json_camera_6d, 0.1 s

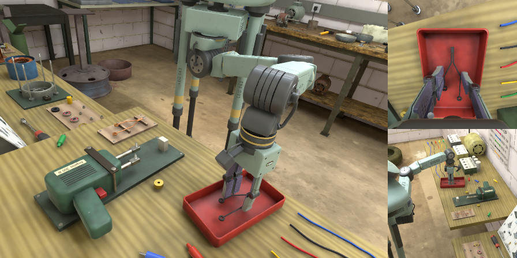R 98 142 554, -11 84 54, 57 49 -65, 37. Camera 1336, 11 -84 -53
{"arm": {"position": [0.098, 0.142, 0.554], "rotation": [0.812, -0.236, 0.534, 0.574, 0.493, -0.654], "gripper": 0.037}}

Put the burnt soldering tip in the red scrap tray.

{"arm": {"position": [0.097, 0.149, 0.558], "rotation": [0.811, -0.235, 0.535, 0.574, 0.492, -0.654], "gripper": 0.031}}
